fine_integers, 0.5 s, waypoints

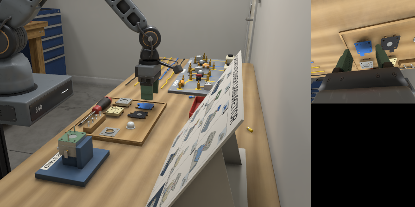R 503 112 887, 1 0 -100, -6 -100 0, 61. Base. Camera 707 -832 1221, -18 92 -36, 98 20 1
50315,11160,88738,-31397,982,-170,6109,0,0,0

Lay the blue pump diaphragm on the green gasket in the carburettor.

49230,11225,87316,-31408,977,-38,6109,5,0,2
